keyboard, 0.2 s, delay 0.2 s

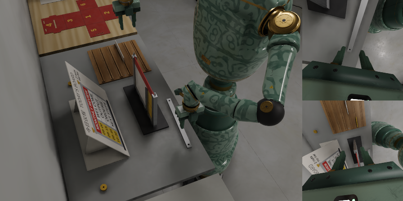R -107 802 1112, 0 100 0, 93 0 36, 46. L 157 1050 742, 0 100 -1, 94 0 34, 44. Base. Camera 1155, 0 77 64, 100 0 0

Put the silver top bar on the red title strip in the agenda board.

L> a2 f11 w3
